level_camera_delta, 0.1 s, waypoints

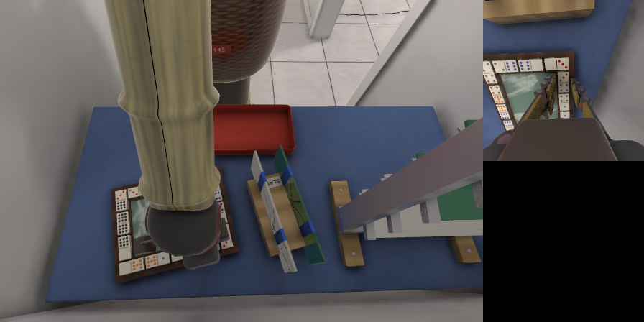R -53 575 61, 0 100 0, 25 0 -97, 32. Base. Camera 1374, 3 91 41, 100 -4 0

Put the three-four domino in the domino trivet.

R499497500500500500508 B499500500
